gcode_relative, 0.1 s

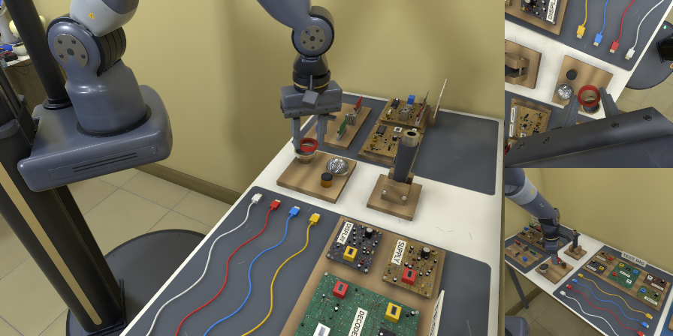R 434 -224 114, 0 0 -100, -98 22 0, 40. Base. Camera 131 -755 515, 25 75 -61, 93 -35 -6

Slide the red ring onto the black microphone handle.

G91 G1 X12.8 Y-10.9 Z16.8 A0.1 B0.0 C2.7 S35.6
